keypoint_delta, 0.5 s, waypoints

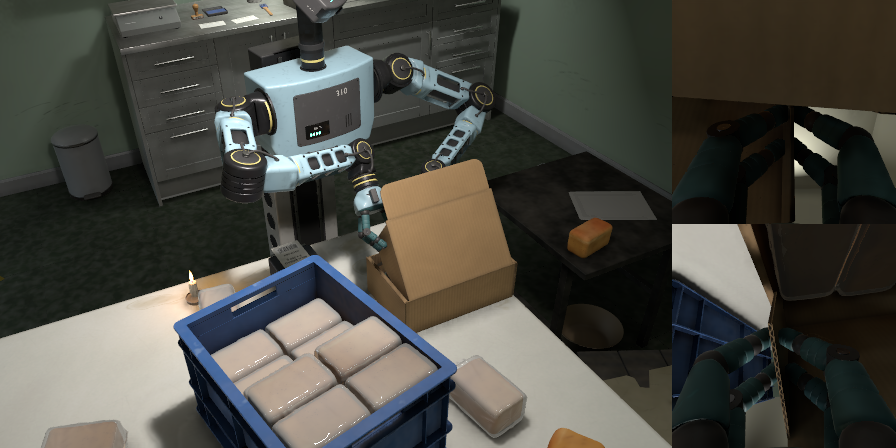R 65 876 1181, 26 71 -65, 95 -8 30, 0, tips 19 -13 130, 19 2 129, -19 7 129, -19 -8 130. L 317 918 1278, 47 23 -85, 86 8 50, 0, tips 19 11 128, 19 -2 128, -19 -4 129, -19 8 131. Base. Camera 1064, -3 57 82, 100 6 0

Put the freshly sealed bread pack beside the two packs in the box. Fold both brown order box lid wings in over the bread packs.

R501499500474501492527498509t499487501i500517501m500510501r500485501 L499502499500500500500500500t499481490i500529478m500530477r500460467 B500500500
